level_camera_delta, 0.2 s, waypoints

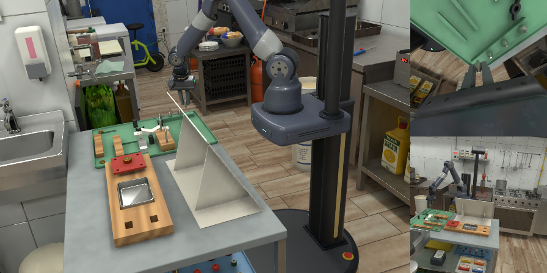R -140 607 1631, 3 98 20, -99 0 15, 17. Base. Camera 1556, -4 43 90, 100 8 0

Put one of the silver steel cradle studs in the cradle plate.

R481479455498485499493 B500500500
